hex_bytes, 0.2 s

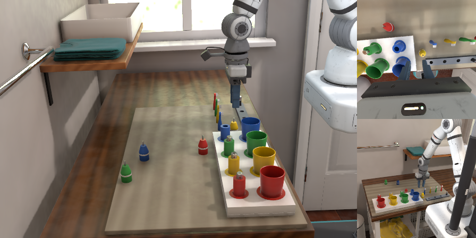R 153 435 1125, -1 100 -1, -1 1 100, 31. Base. Camera 570, -2 40 92, 100 4 0

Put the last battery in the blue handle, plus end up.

77EA36852800800800B8B800800800
